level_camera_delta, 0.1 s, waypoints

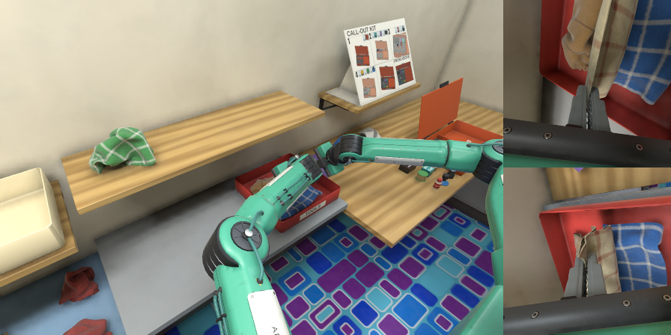R 230 649 839, -38 76 53, 45 65 -61, 3. L 74 651 726, -37 78 51, 47 63 -62, 3. Base. Camera 1605, 0 61 79, 100 1 0

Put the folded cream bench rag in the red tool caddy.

R496502505500500500497 L497502506501500501497 B500500500
